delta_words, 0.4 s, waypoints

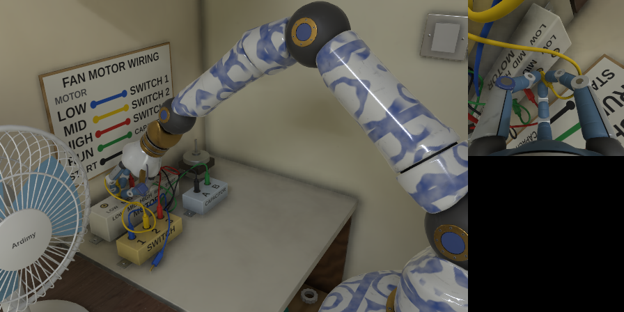R -264 491 824, -61 77 20, -73 -64 24, 11, tips 0 -18 147, 12 0 143, -10 -1 142. Base. Camera 586, 0 45 89, 100 0 0

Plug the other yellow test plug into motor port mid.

R right 1 down 7 near 1 tipaway 0 close 2t500501500i480497488m520496487 B500500500
